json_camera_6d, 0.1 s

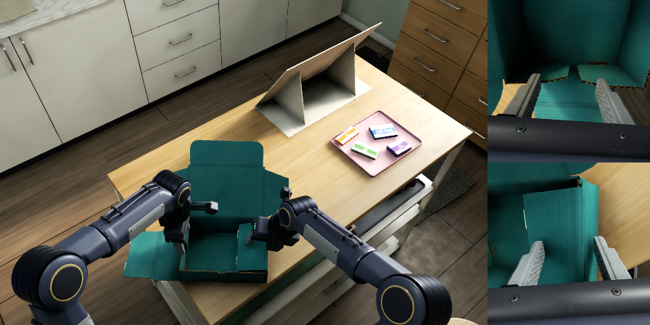R 44 213 1116, -35 46 82, 94 21 28, 57. L -160 198 1108, 1 63 78, -9 77 -63, 63. Base. Camera 1928, 0 -63 -77
{"right": {"position": [0.044, 0.213, 1.116], "rotation": [0.045, -0.865, 0.499, 0.937, 0.210, 0.280], "gripper": 0.057}, "left": {"position": [-0.160, 0.198, 1.108], "rotation": [0.996, 0.063, -0.062, -0.088, 0.775, -0.626], "gripper": 0.063}, "base": [0.000, 0.000, 0.000]}

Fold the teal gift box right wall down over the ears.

{"right": {"position": [0.046, 0.216, 1.127], "rotation": [0.043, -0.918, 0.394, 0.973, 0.128, 0.193], "gripper": 0.050}, "left": {"position": [-0.161, 0.203, 1.113], "rotation": [0.996, 0.065, -0.059, -0.088, 0.770, -0.632], "gripper": 0.064}, "base": [0.000, 0.000, -0.001]}
